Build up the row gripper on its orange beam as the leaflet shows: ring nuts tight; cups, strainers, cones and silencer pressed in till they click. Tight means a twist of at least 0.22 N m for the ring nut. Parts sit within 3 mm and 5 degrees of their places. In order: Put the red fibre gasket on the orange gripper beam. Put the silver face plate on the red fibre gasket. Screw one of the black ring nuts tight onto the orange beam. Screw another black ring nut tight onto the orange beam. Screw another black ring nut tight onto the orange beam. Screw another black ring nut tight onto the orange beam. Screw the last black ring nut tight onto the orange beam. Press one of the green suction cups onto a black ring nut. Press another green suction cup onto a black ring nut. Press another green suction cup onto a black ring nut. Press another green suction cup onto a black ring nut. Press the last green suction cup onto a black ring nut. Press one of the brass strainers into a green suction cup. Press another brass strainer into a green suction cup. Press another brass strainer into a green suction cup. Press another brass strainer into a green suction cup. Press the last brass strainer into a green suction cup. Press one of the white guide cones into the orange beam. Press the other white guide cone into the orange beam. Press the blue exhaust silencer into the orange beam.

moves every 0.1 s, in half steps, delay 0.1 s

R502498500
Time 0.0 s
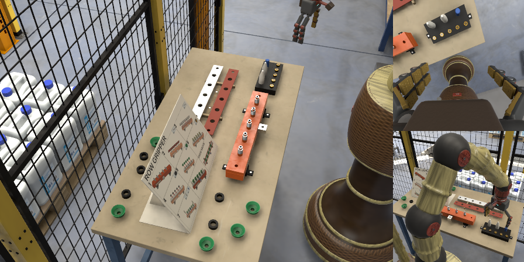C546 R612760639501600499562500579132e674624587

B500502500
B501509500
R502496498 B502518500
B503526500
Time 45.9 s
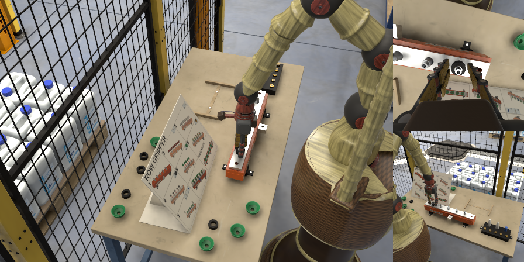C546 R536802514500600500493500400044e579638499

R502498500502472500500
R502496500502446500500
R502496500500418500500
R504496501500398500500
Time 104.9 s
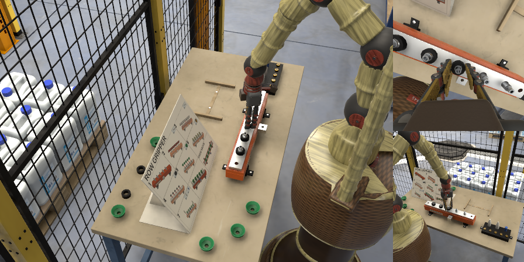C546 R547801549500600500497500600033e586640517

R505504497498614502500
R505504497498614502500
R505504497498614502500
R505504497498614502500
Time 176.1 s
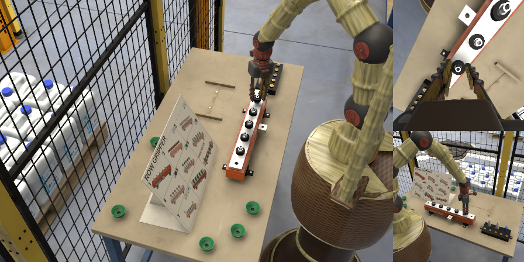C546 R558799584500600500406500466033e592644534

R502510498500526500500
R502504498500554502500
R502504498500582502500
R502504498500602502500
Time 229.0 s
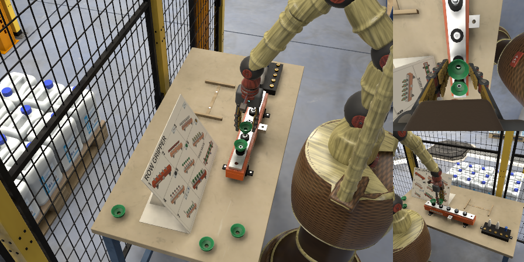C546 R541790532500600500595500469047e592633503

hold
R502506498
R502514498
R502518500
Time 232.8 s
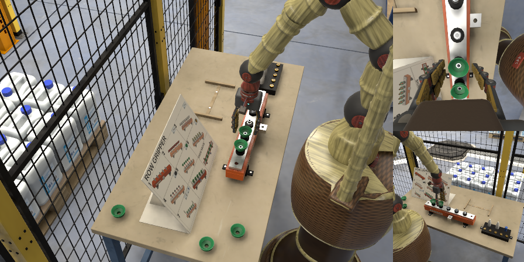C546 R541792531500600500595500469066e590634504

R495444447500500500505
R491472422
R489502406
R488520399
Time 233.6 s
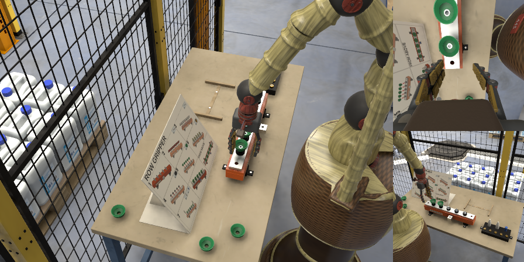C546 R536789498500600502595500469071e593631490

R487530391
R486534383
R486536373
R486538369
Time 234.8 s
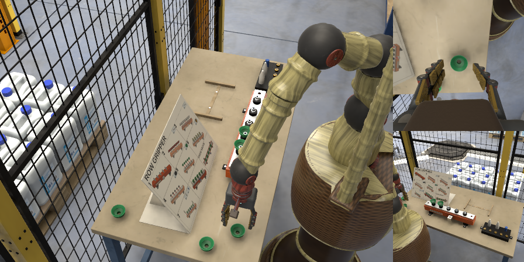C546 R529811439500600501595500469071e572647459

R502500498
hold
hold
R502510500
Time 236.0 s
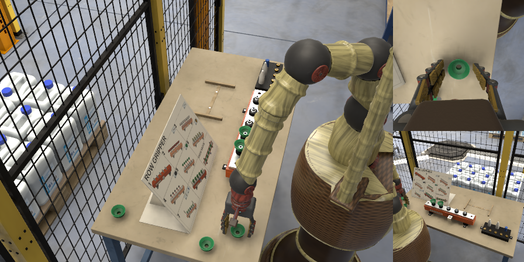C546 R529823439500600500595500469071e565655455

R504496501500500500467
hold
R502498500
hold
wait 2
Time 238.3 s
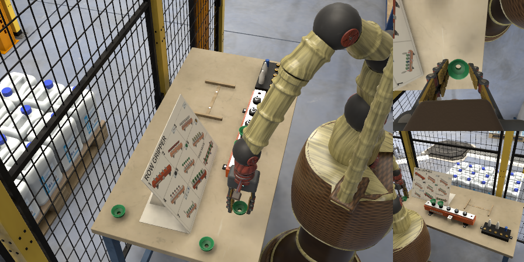C546 R530797448500600500595500469047e581638466

R517464593
R519472598
R520476602
R519478606
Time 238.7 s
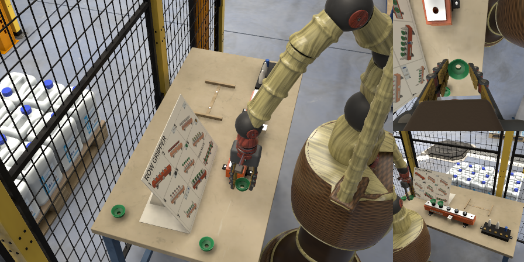C546 R533790467500600499595500469047e589633476

R521478612
R521476620
R525476627
R526476629
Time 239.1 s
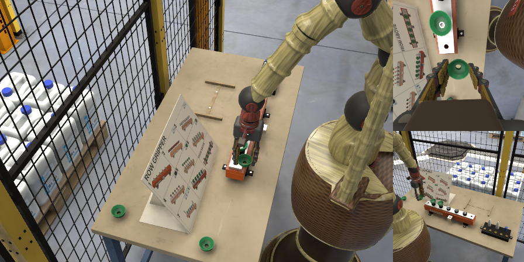C546 R537785491500600498595500469047e596629486

R526476629
R524476631
R524478631
R525488627
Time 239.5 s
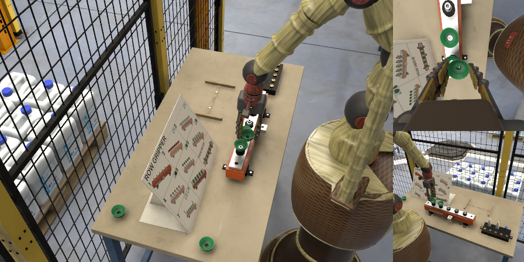C546 R542781517499600498595500469047e600628493

R523498620
R519512606
R518524589504500499500
R515532567
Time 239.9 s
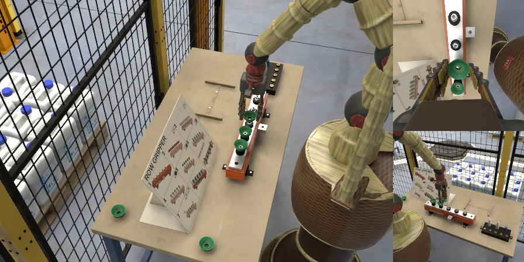C546 R546782540500600498595500469047e599629503

R511532548
R506530527
R504524513
R503512505
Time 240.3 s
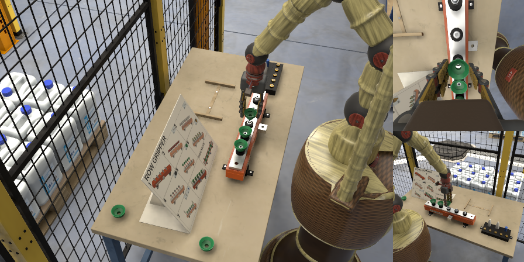C546 R547789549500600499595499469047e594633510

R502502502502500500500
hold
hold
hold
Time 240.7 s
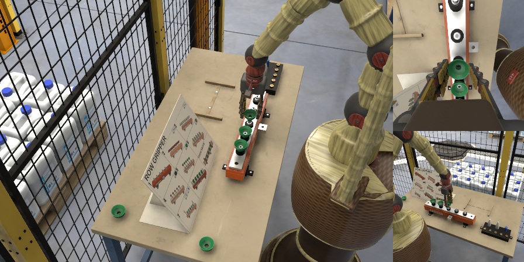C546 R547790549500600500595500469047e593634511

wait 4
R502506500
R502514498
R502518498
R502512500
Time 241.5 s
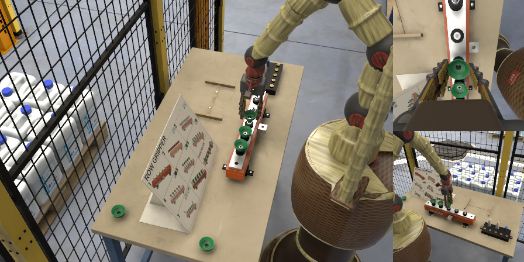C546 R547792549500600500595500469047e592635512

R502506500
hold
hold
hold
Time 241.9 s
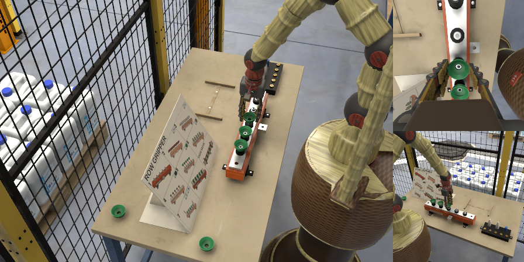C546 R547794549500600500595500469047e590636513

R504504501
R504510501
R502514500
R502512500
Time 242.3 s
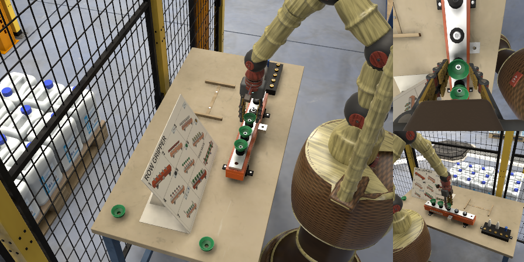C546 R547795549500600500595500469047e590637514

R502518500
R502522500
R502520500
hold
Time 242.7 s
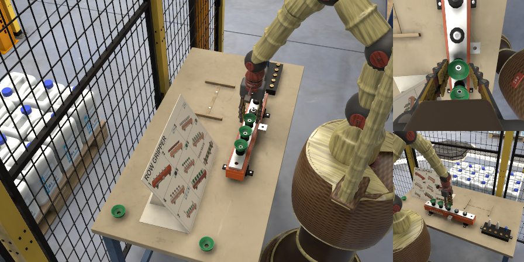C546 R547796549500600500595500469047e589638515

hold
hold
R502502498
R502494498
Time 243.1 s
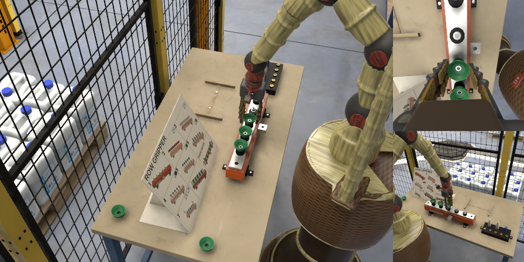C546 R547797549500600500595500469047e589638515

R502492498
hold
hold
R502492498500502500519
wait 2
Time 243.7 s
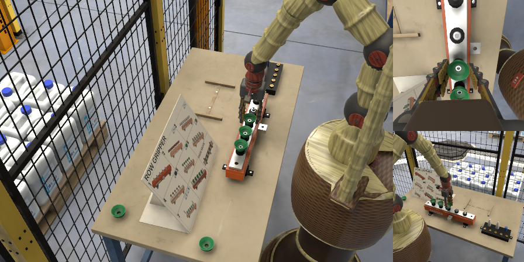C546 R547797549500600500595500469047e589637514

hold
hold
hold
hold
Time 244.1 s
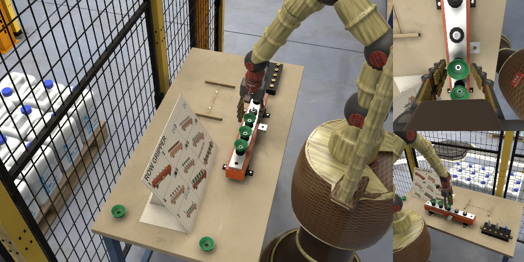C546 R547796549500600500595500468064e590637514

hold
R502488500
R502472500
R499452492
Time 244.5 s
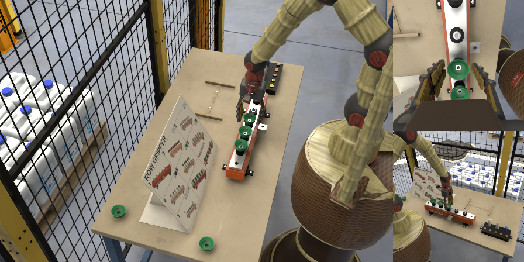C546 R547796549500600500595500468066e590637514

R495436477
R486440456500500500505
R477460432
R470488413
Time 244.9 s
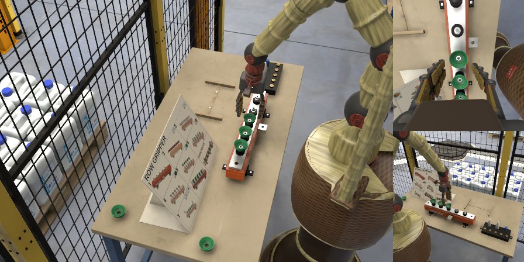C546 R545785545500600501595500468066e596631506

R467506406
R467516404
R467520404
R467520404
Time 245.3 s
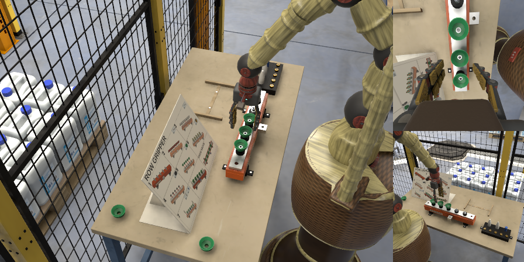C546 R538785526501600501595500469071e594630499

R467518404
R466520400
R464522394
R461524388
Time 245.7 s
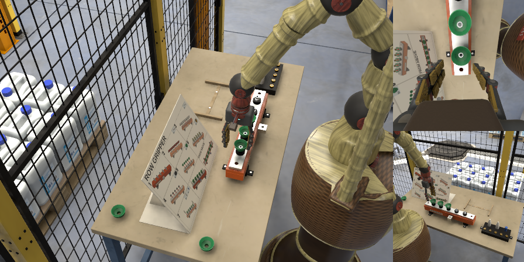C546 R531789506501600502595500468071e588633492

R458524381495498503500
R457524377
R457524377496500501500
R457526377
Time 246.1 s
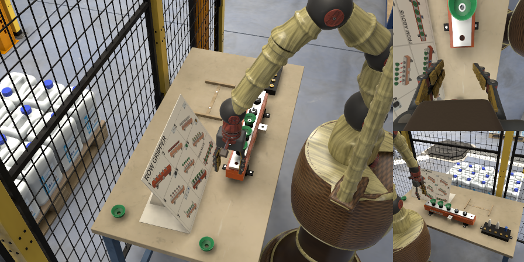C546 R521794482500600502595500469071e579637482

R457526375
R457526375
R459526377
R462528386
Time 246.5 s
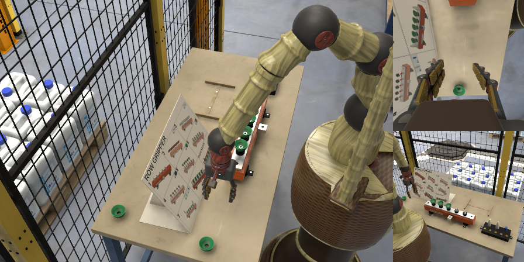C546 R512800456501600502595500469071e569643469

R464530394
R468532411
R476530430
R484524453
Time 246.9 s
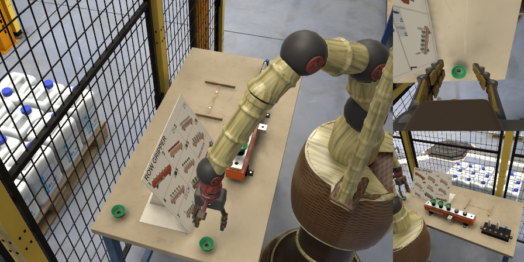C546 R505806436501600502595500469071e561652457

R492518471
R498512486
hold
hold
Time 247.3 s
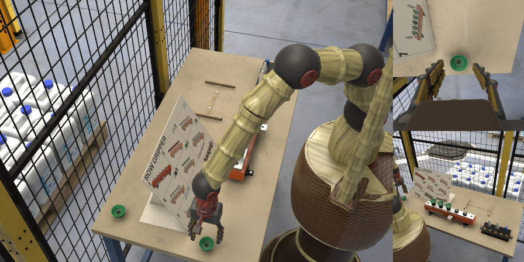C546 R501812427500600501595500469071e558657452

hold
R502510500
R502524502
R502538502
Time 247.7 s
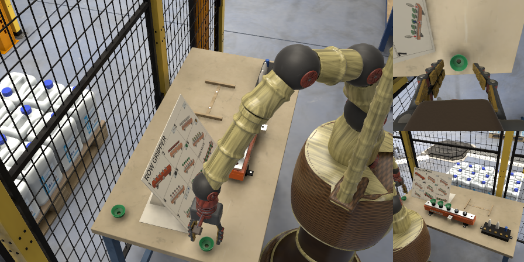C546 R501813427500600500595500469071e558657452

R502540500
R504534501
R504522501
hold
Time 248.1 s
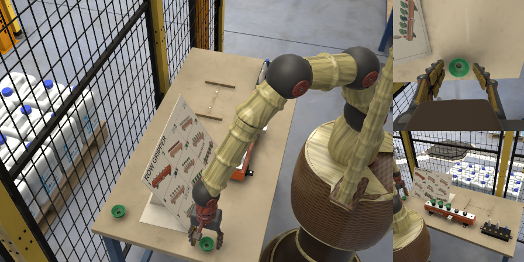C546 R501821427501600501595500469071e554663450

R504500501
hold
R502498500500500500467
R502496500
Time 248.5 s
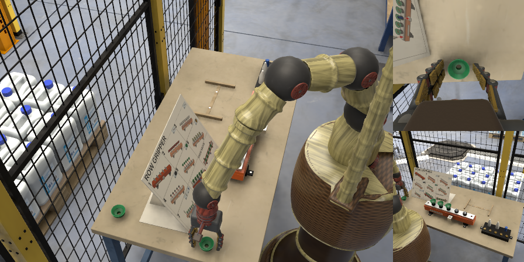C546 R501823427500600500595500469071e553664450

hold
hold
hold
hold
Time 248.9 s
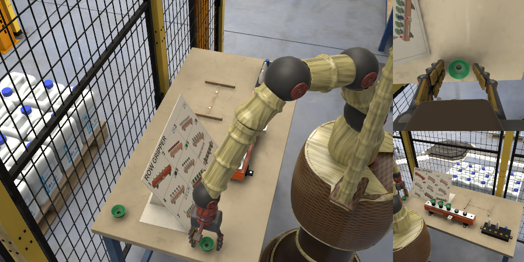C546 R501823427500600500595500469068e553664450

hold
hold
hold
hold
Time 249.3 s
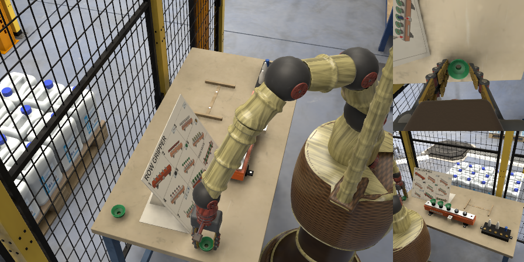C546 R501823427500600500595500469048e553664450

hold
hold
R502480500
R502458500
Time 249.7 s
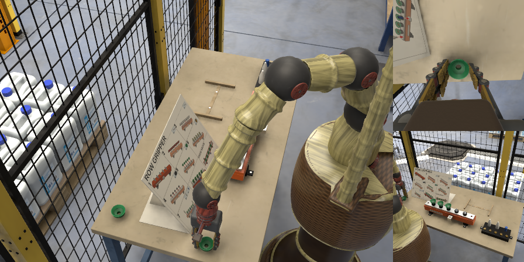C546 R501823427500600500595500469047e553664450

R504430503
R507412509
R511404524
R518410541
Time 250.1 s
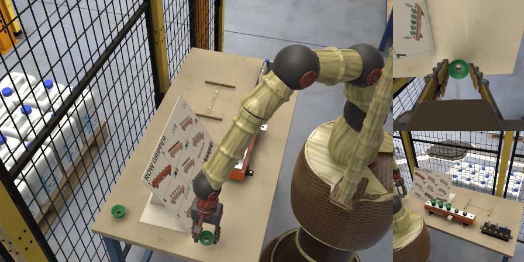C546 R501810427499600500595500469047e559655453

R526426562
R530444577
R534462590
R537472596
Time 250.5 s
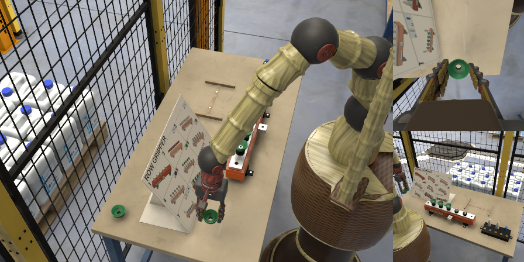C546 R506795439500600500595500469047e569644463

R539478598
R540480601
R543482609
R546482618
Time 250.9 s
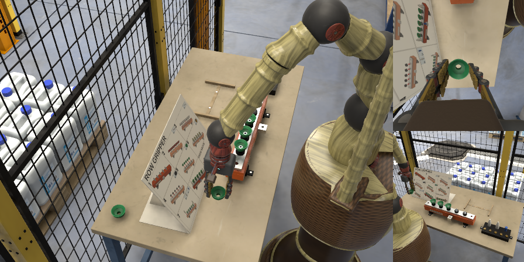C546 R513790459500600499595500469047e577637473

R549482626
R551482628
R551480628
R551480628
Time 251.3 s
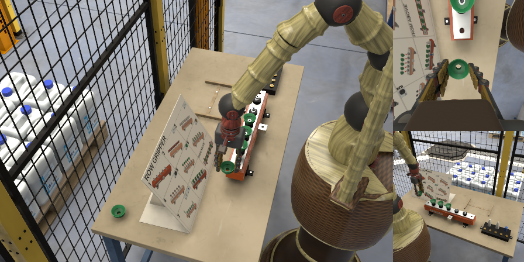C546 R522787484500600498595500469047e585633484

R550480630
R550480630504500499500
R550480630
R550480630
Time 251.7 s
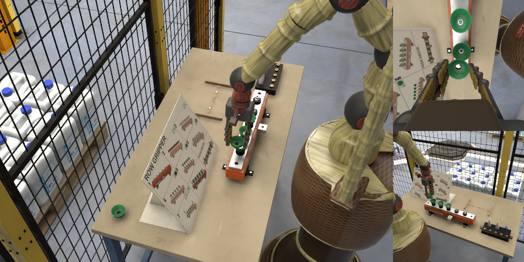C546 R532783511499600498595500469047e594630494

R550480630
R551482628
R549490626
R548500622
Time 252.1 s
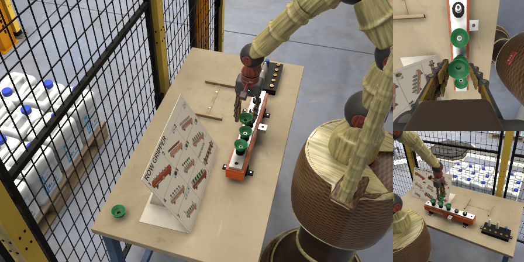C546 R542779537499600498595500469047e599629502

R543514609
R538528592504500499500
R529536569
R521538549
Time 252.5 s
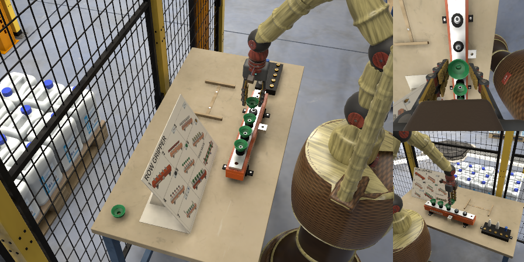C546 R550782560499600499595500469047e598632513

R514534528
R506526513
R504512503
R502502500
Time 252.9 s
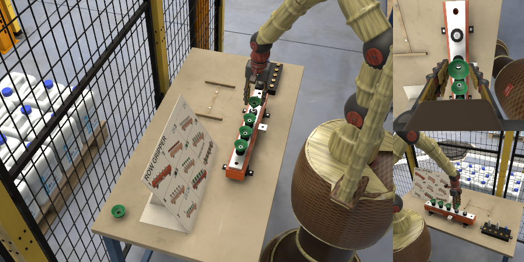C546 R553789567500600500595500469047e595636520

hold
hold
R502508498
R500516498
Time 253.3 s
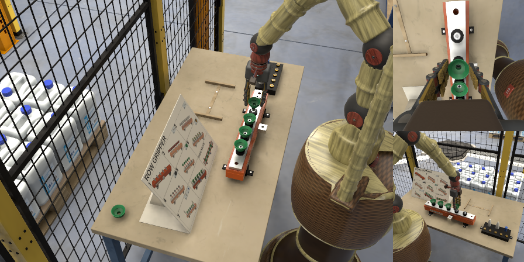C546 R553790567500600500595500469047e595636520

R500518498
R500512500
hold
hold
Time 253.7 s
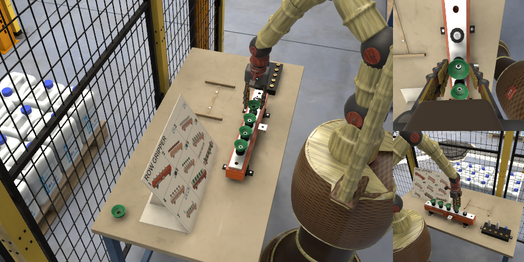C546 R553794567500600500595500469047e593638522

hold
hold
R502504500
R502512500
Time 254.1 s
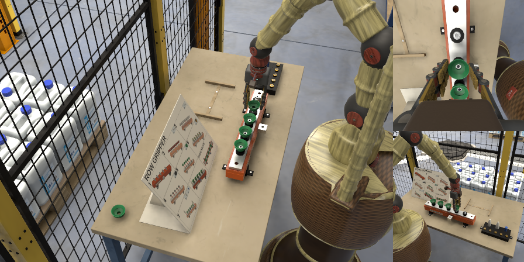C546 R553794567500600500595500469047e593638522

R502514500
R502512500
R502518498
R502522498
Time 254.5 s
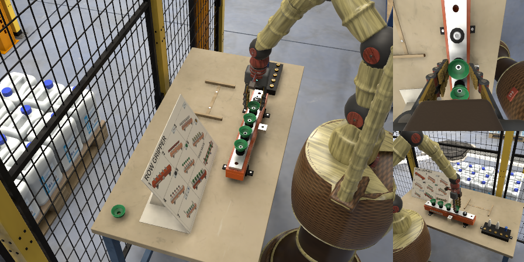C546 R553795567500600500595500469047e592639523

R502522500
hold
hold
hold
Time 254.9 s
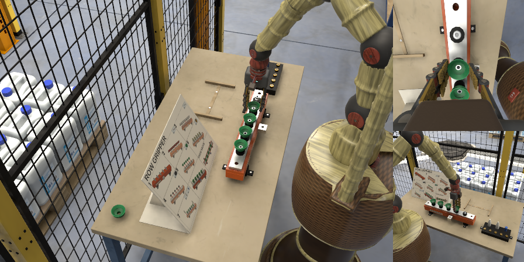C546 R553796567500600500595500469047e591640524

R502504502
R504494503
R504492503
hold
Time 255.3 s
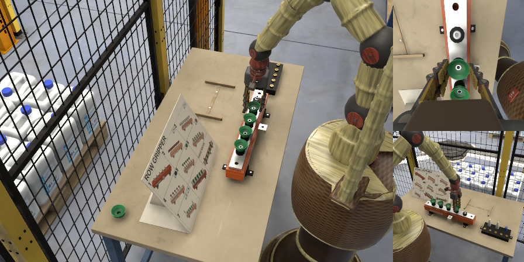C546 R553797567500600500595500469047e591640523

hold
R502492502500500500518
hold
hold
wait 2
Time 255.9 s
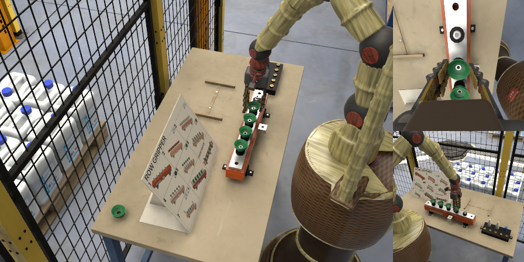C546 R553796567500600500595500469049e591639523

hold
R502498498
hold
R502488498
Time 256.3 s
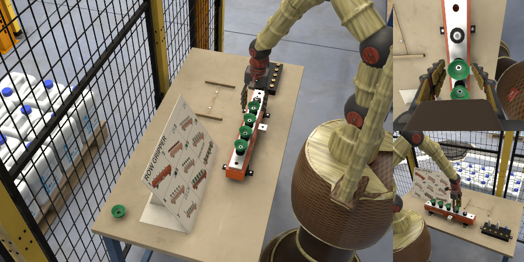C546 R553796567500600500595500469065e592639523

R502472498
R492456503
R471448506
R444456512500500500506
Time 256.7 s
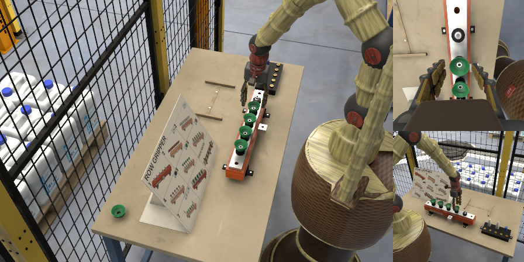C546 R552791567500600500595500469065e593637521

R421480517
R406500521
R402508523
R404508523
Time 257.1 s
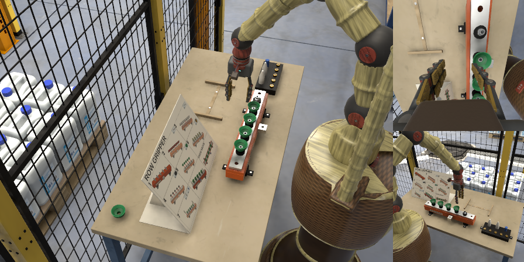C546 R534787571501600500595499469066e587639522

R406508521
R406506521
R404506521
R400510522
